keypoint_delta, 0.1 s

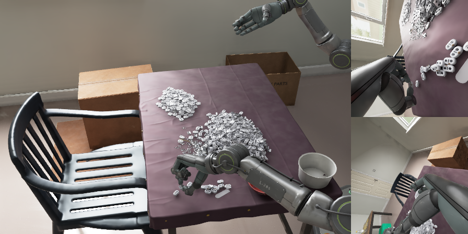R 285 573 1385, -54 12 -83, -75 37 55, 114, tips 18 -13 147, 25 124 148, 5 125 149, -15 125 145, -33 123 122. L -16 882 788, -56 79 -23, 40 2 -92, 6, tips 20 -37 128, 21 -70 130, 7 -52 81, -12 -49 72, -25 -48 65. Camera 921, -2 60 80, 100 3 0

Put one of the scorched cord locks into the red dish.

R500500500499500500499500500 L563488501497505525505504514t501496499i500503499m500500500r500500500l500500500
